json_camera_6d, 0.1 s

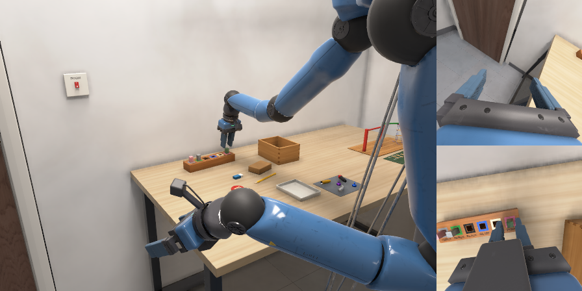R 38 -8 1467, -11 86 50, 83 -20 52, 27. L -103 190 674, -64 37 67, 56 -38 74, 94. Base. Camera 530, -2 -95 -31
{"right": {"position": [0.038, -0.008, 1.467], "rotation": [-0.545, -0.476, 0.690, 0.831, -0.195, 0.522], "gripper": 0.027}, "left": {"position": [-0.103, 0.190, 0.674], "rotation": [-0.527, -0.849, -0.037, 0.557, -0.378, 0.739], "gripper": 0.094}, "base": [0.000, 0.000, 0.000]}

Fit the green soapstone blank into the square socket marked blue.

{"right": {"position": [0.039, 0.010, 1.472], "rotation": [-0.545, -0.477, 0.690, 0.831, -0.195, 0.522], "gripper": 0.027}, "left": {"position": [-0.103, 0.191, 0.674], "rotation": [-0.527, -0.849, -0.037, 0.557, -0.378, 0.739], "gripper": 0.094}, "base": [0.000, 0.000, 0.000]}
